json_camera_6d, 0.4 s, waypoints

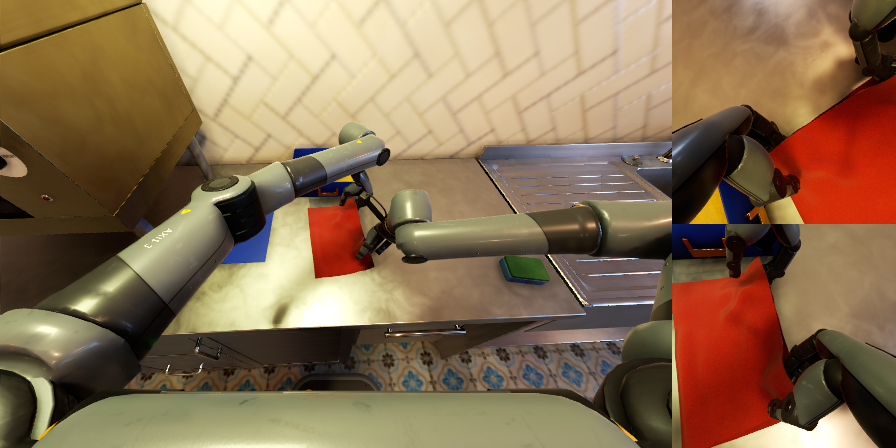R 74 77 614, -53 71 46, 43 -25 87, 23, tips 17 27 124, 25 66 124, 6 67 125, -13 40 66. L 39 -64 725, -52 59 62, -83 -20 -52, 23, tips 17 -27 124, 25 -66 125, 6 -67 124, -13 -40 66. Base. Head 0 52. Camera 1465, 0 -62 -78
{"right": {"position": [0.074, 0.077, 0.614], "rotation": [-0.732, -0.659, 0.174, 0.429, -0.247, 0.869], "gripper": 0.023, "thumb": [0.017, 0.027, 0.124], "index": [0.025, 0.066, 0.124], "middle": [0.006, 0.067, 0.125], "ring": [-0.013, 0.040, 0.066]}, "left": {"position": [0.039, -0.064, 0.725], "rotation": [0.178, 0.786, -0.593, -0.833, -0.201, -0.516], "gripper": 0.023, "thumb": [0.017, -0.027, 0.124], "index": [0.025, -0.066, 0.125], "middle": [0.006, -0.067, 0.124], "ring": [-0.013, -0.040, 0.066]}, "base": [0.000, 0.000, 0.000], "head": [-0.001, 0.899]}

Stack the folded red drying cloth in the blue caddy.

{"right": {"position": [0.096, 0.048, 0.588], "rotation": [-0.791, -0.596, 0.142, 0.395, -0.319, 0.862], "gripper": 0.034, "thumb": [0.017, 0.020, 0.124], "index": [0.026, 0.074, 0.125], "middle": [0.006, 0.074, 0.125], "ring": [-0.013, 0.041, 0.066]}, "left": {"position": [0.048, -0.087, 0.693], "rotation": [0.246, 0.777, -0.579, -0.840, -0.127, -0.527], "gripper": 0.034, "thumb": [0.017, -0.020, 0.124], "index": [0.026, -0.074, 0.125], "middle": [0.006, -0.074, 0.125], "ring": [-0.013, -0.040, 0.066]}, "base": [0.000, 0.000, 0.000], "head": [-0.001, 0.899]}
